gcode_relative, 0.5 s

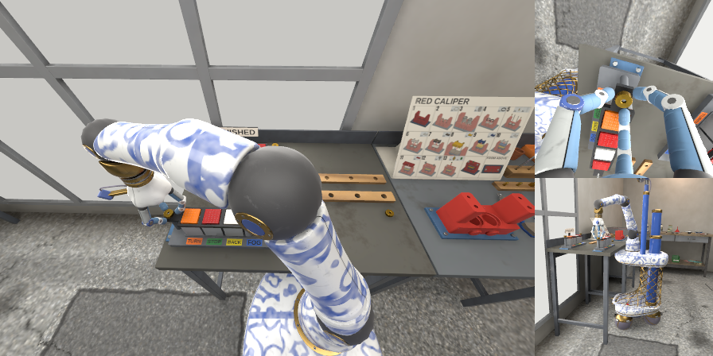R 281 428 975, 0 0 -100, 96 -27 0, 32, tips 0 -24 147, 21 11 147, -20 13 147. Base. Head 0 50. Camera 17 151 1440, 64 0 -77, 0 -100 0

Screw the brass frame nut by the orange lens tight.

G91 G1 X-0.3 Y0.1 Z-0.3 A0.0 B0.0 C-16.1 S7.0
M100 (thumb) 0.0 6.8 -1.2
M100 (index) -8.4 -4.3 -1.7
M100 (middle) 7.9 -5.1 -1.4
